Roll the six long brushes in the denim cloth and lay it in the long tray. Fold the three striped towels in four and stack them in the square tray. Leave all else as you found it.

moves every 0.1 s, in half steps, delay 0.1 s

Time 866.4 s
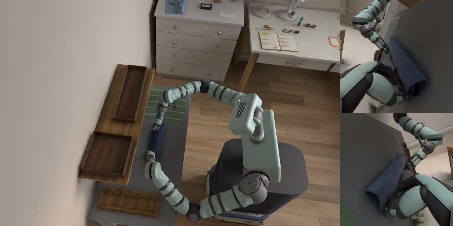C556 R489821441463593494487488402028t512520604i517561605m503560605e567798505 L481820388466593513490510401030t513482604i518439605m504440605e541814319

Rt501494501 Li500501500
hold
hold
hold
R500498500
R496492503 L497490501
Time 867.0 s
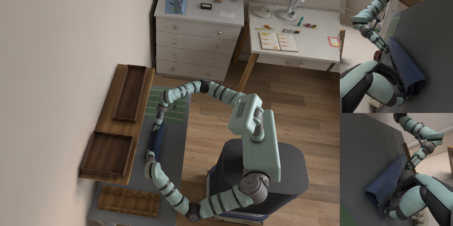C556 R489820441463593494487488402032t512517604i517561605m503561605e567798505 L481820388466593513490510401031t513482604i518439605m503439605e541814319

R494486503t502497500 L493482501500498500500
R496478500499510497500 L496476500500488500500
R501472498500522496500t500501500 L502472501501478498500
R504466497500528496500t499503500 L507468504500474496500
R505466496499528497500 L507468504500472496500
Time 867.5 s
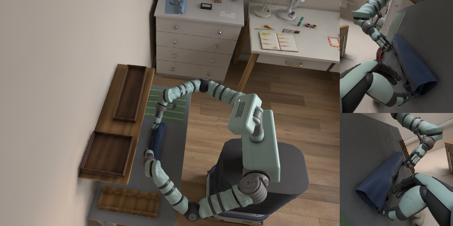C556 R488817442464593497478488403035t514514605i517561605m503561605e566795505 L479816388466593510499511401031t513482605i518439605m503439605e540811319

R504472497500528496500 L505470503500472496500
R504476497500524496500 L505474503500476496500
R504484497501514498500t500501500 L504484500501486498500
R503492499
hold
